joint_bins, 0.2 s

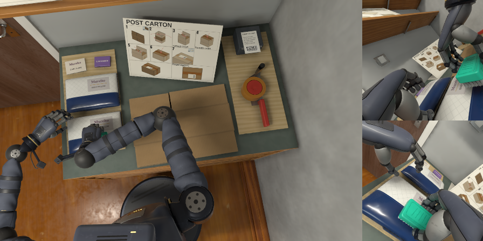R joints 75 8 -87 106 40 -105 103, 476 53 914, 0 1 -100, 97 -22 0, 42, tips 15 17 124, 21 74 125, 4 74 125, -12 74 121, -28 70 110. L joints 44 48 -50 89 126 -40 -69, 588 131 926, 25 -56 -79, -32 72 -62, 52, tips 15 -13 124, 21 -80 125, 4 -80 125, -12 -81 122, -28 -83 110. Torso joints 673. Base. Camera 158 -206 2034, 20 -10 -97, -42 -91 0

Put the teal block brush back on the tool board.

140 151 120 154 140 132 138 71 128 128 128 128 128 128 128 128 128 128 128 128 128 128 128 122 137 128 143 128 134 132 139 128 128 128 128 128 128 128 128 128 128 128 128 128 128 128 128 128 128 128
